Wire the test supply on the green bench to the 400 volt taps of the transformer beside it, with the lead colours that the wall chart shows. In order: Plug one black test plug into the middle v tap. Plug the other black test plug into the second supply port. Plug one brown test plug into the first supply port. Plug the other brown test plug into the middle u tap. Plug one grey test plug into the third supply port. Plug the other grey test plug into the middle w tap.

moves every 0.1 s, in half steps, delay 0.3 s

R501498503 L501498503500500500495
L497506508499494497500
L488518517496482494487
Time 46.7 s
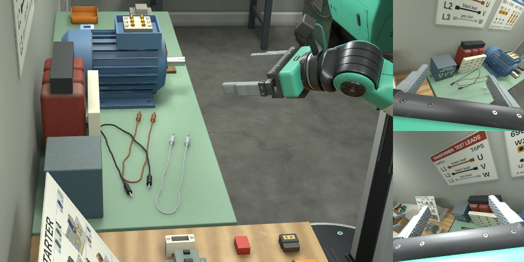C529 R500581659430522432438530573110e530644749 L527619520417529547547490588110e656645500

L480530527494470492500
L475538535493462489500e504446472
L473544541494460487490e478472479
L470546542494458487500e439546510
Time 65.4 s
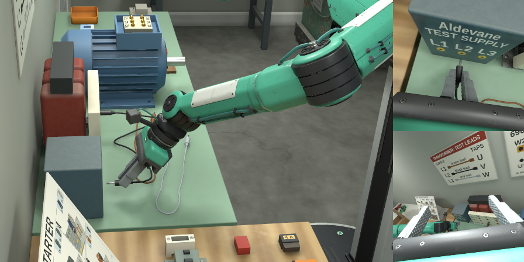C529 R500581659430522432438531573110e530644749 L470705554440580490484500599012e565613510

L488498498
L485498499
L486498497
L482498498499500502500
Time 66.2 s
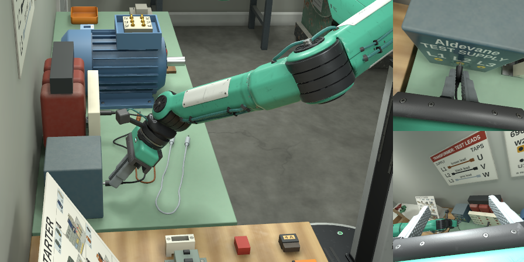C529 R500581659430522432438530573110e530644749 L465705553440580490483500599012e563613513

L474498495
hold
hold
L494498498
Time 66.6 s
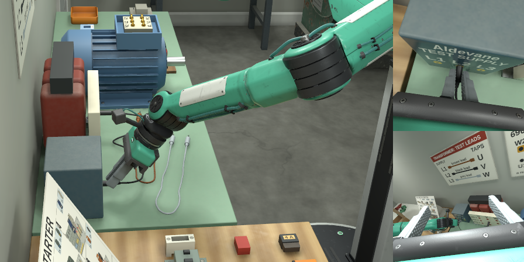C529 R501581659430522432438530573110e530644749 L463705553441580490484501599012e561612514

L506498500
L508498501
hold
hold
hold
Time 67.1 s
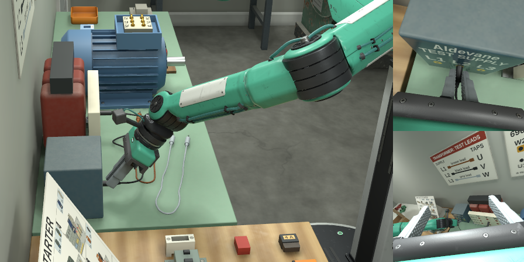C529 R499582659430522432439531573110e530644749 L463705553440580490484501599012e562612513

hold
hold
L504498501
L504498501500500500514
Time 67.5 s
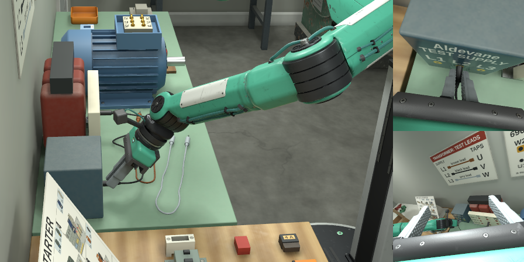C529 R500581659430522432439531573110e530644749 L463705553440579490484501599012e562613513

L502498501
hold
hold
hold
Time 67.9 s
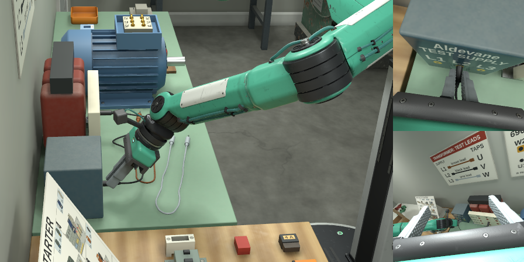C529 R500581659430522432438531573110e530644749 L464705553440579490484500599022e562613513

hold
L518478502
L535456510500502500500
L542446530500516500500e517466476
L542452555500530500500e507462486
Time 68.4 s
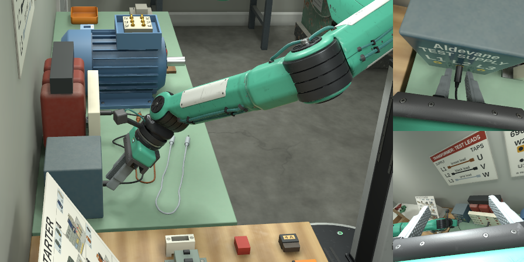C529 R500581659430522432438531573110e530644749 L464705553440579490484501599026e562613513

L530472577500544500500e496474499
L516496585500550500500e483484513
L509506588500554500500e473480522
L508506590502556501500e463478533
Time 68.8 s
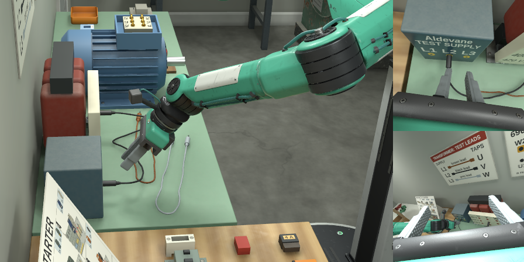C529 R500581659430522432438530573110e530644749 L472695562439579498498501600026e566606508

L510504591502556501500e458470540
L513506588500554500500e453468547
L513504583501552498500e451466555
L513504577501548498500e448458562
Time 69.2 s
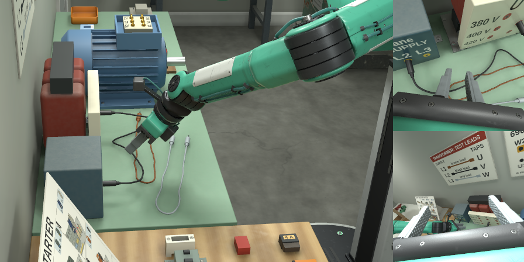C529 R500581659430522432438531573110e530644749 L474696580443579523538501593026e561602512

L510502567502542501500e452462562
L509504557499536502500e475504535
L509500552499534502500e498542506
L516504557500536500500
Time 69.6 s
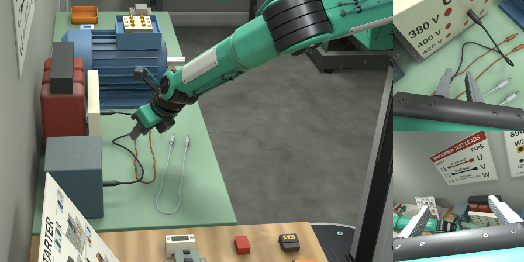C529 R500581659430522432438531573110e531644749 L476697597456579542568500573026e552595522

L516504567501544498500
L517504578500552500500
L518506585502556501500
L517504583502554501500
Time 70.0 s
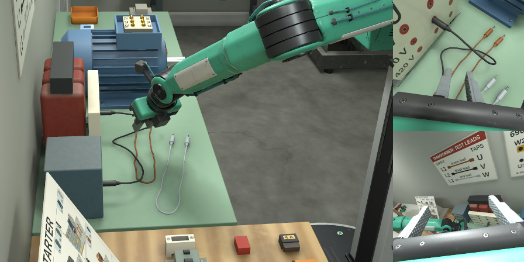C529 R500581659430522432438531573110e530644749 L477698609467579552585501553026e549600526

L515504576502550501500
L513502564502544501500
L513502547500534500500
L509500529499522502500
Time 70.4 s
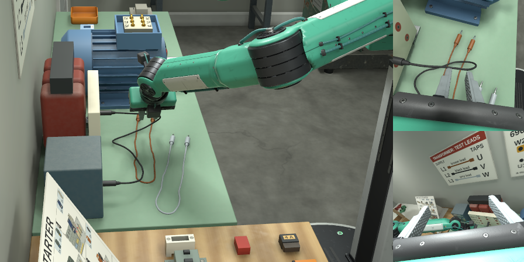C529 R500581659430522432439531573110e530644749 L480700627490579561599500516026e548616533

L504500512
hold
hold
L503498499
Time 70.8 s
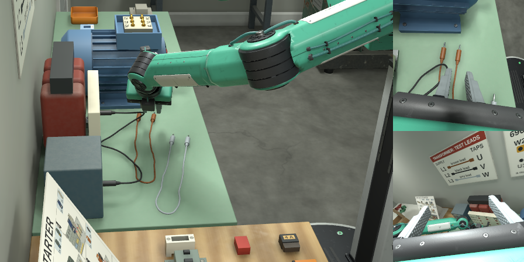C529 R500581659430522432438531573110e530644749 L482701636503579562600500494026e544622543

hold
hold
hold
L503496497
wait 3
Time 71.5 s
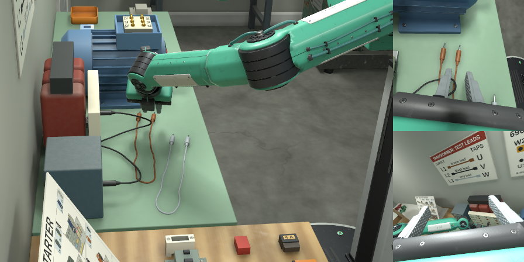C529 R500581659430522432438531573110e530644749 L482701636503579562600500495026e544622544

L502510518500500500497
L501522539
L501532556501500498500
L503536558
